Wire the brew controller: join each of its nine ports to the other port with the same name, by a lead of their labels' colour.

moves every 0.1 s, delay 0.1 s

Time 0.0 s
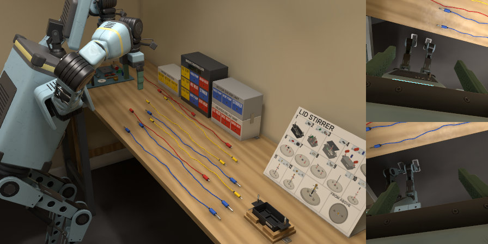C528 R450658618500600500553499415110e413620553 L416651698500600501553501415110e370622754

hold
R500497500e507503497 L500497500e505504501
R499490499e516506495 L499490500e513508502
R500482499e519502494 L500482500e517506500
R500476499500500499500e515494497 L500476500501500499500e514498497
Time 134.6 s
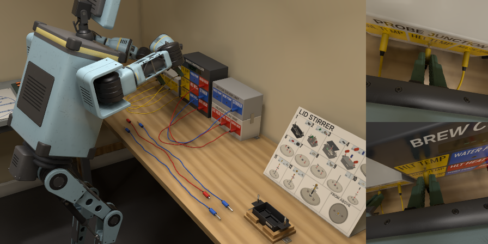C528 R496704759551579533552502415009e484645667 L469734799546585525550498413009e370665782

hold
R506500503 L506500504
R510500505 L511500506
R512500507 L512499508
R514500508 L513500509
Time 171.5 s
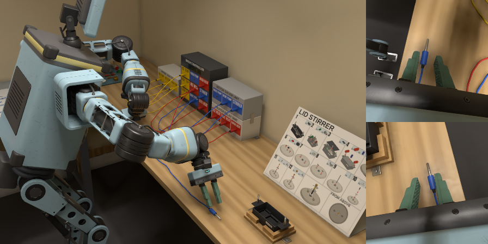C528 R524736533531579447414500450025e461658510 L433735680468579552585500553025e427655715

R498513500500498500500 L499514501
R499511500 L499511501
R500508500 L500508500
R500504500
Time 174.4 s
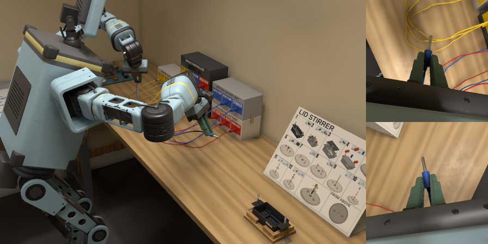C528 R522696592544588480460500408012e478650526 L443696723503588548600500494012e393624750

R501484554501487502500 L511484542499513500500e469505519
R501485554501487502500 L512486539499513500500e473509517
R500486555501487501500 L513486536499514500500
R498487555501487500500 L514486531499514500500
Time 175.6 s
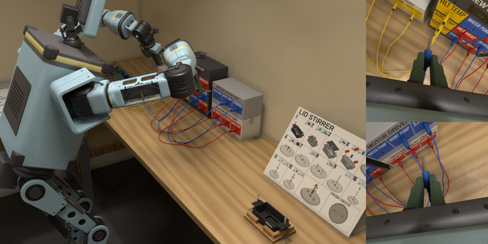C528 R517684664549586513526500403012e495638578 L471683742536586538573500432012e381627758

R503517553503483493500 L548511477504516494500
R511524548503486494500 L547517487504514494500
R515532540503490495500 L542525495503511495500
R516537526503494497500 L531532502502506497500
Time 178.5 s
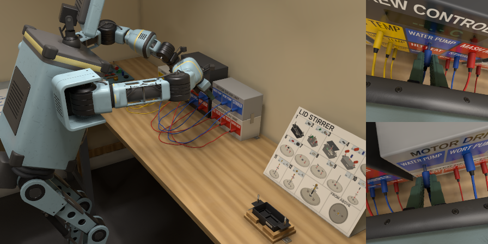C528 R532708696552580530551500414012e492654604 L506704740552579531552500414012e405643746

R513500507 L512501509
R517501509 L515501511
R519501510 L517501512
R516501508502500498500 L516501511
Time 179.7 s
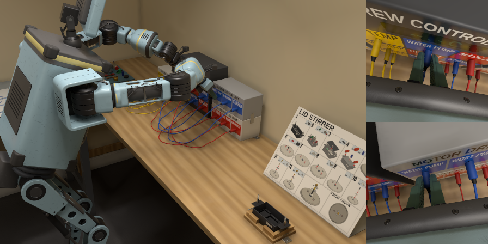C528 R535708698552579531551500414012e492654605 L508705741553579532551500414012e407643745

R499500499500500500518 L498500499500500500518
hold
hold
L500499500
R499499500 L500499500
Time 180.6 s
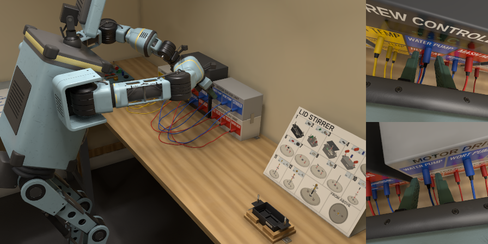C528 R533705696552579531551500414030e492652603 L506702740553579532552500414030e405641746

R479473481 L473476490
R476475474 L466478491
R475477470499500500500 L462482492
R476479469 L462485493
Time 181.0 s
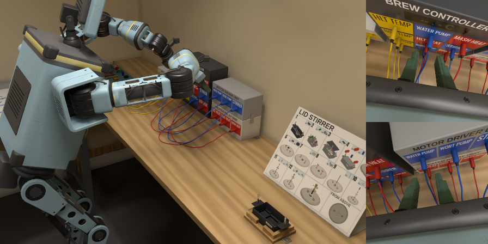C528 R524694688552579531551501414030e494646594 L495692736553579532552500414030e396634751

R480484472 L465489495
R483488475 L470491497
R487491481 L477494498e483492506
R491493486e499492488 L484496498
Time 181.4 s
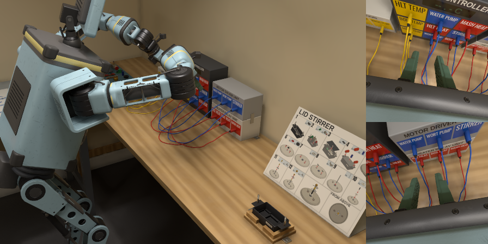C528 R515687676552579531551500414030e495641583 L480686734553579532552500414030e385630757

R495497492 L491498499
hold
hold
hold
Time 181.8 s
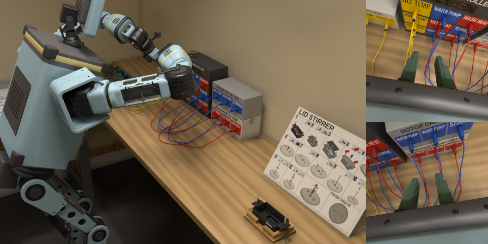C528 R512685672552579531551500414030e495639579 L475685733553579531552500414030e382628758

hold
hold
hold
hold
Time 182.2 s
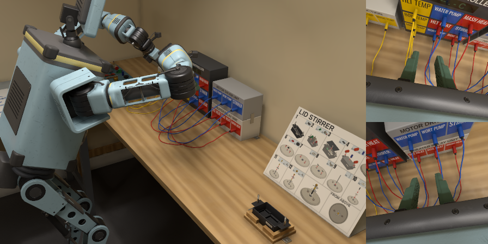C528 R512685672552580531551500414030e495639579 L475685733553579531552500414030e382628758

hold
hold
hold
hold
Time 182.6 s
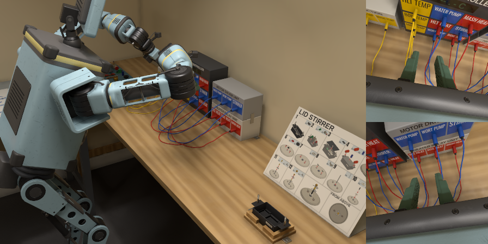C528 R512685672552580531551500414030e495639579 L475685733553579531552500414030e382628758

done
